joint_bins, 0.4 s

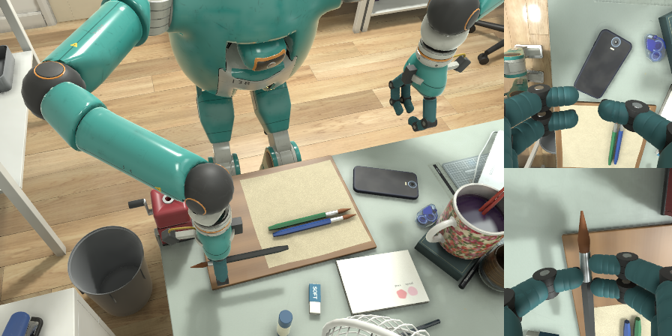R joints 117 62 -83 85 97 -83 -130, 595 -196 56, 0 0 -100, -100 3 0, 5, tips 0 -13 129, 12 9 131, -12 9 131. L joints 136 84 -86 119 -69 90 64, 446 220 179, 0 0 -100, 100 2 0, 16, tips 0 17 129, 12 -16 130, -12 -16 130. Torso joints 328. Base. Camera 931 -219 767, -59 15 -79, 25 97 0

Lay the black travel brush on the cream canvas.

139 107 125 167 126 131 184 0 128 128 128 128 128 128 128 128 128 128 128 128 128 128 128 128 31 128 128 128 128 128 128 128 128 128 128 128 128 128
